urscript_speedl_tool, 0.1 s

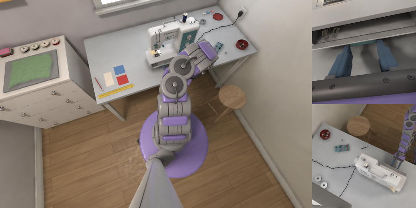R 93 858 676, -28 58 77, 94 0 35, 50. Base. Head -40 69. Camera 907, 0 93 36, 100 0 0

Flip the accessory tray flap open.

speedl(in_tool([-0.039, 0.002, 0.007, 0.05, 0.15, -0.01]), a=5)
rq_move(147)
set_base([0.000, 0.000, 0.00])
set_head([0.00, 0.00])
